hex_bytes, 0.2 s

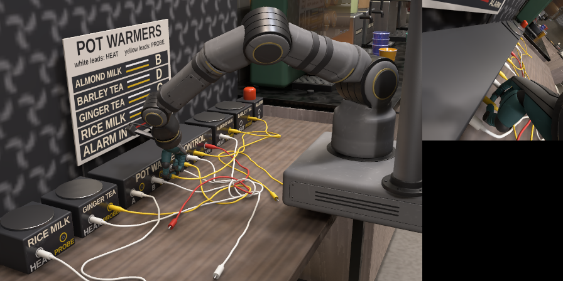R -111 513 1178, -14 98 -11, 51 17 84, 0, tips 14 29 90, 16 45 92, 6 38 53. Base. Camera 1358, -1 33 94, 100 2 0

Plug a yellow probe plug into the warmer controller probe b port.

83A7F880C800800800FEF800800800800800800800800800800800800
